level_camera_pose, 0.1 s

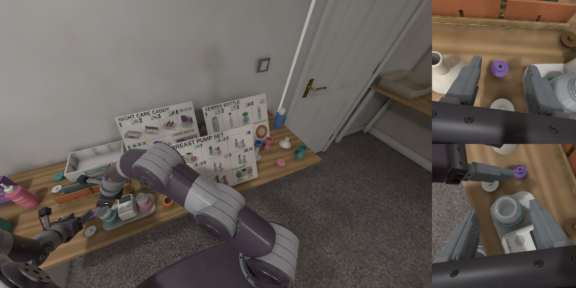R -449 648 301, -57 81 -11, -20 -1 98, 64. L -562 713 284, -16 64 75, 98 0 21, 57. Base. Camera 803, 0 71 70, 100 0 0
R388662325443581489480499598064 L360678321484564575598500521057 B500500500

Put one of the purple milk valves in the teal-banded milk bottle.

L359679322484564575598499521052
